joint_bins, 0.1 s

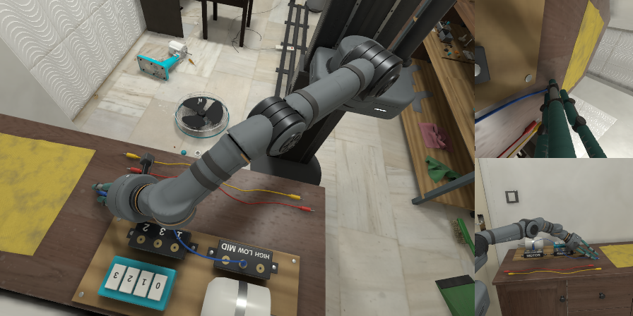R joints 10 33 85 31 -79 58 -70, 552 -607 22, -14 -79 -60, 80 -45 41, 24. Torso joints 705. Camera 709 -266 594, -52 -3 -85, -20 98 9

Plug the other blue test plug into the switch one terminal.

128 128 128 128 128 128 128 48 128
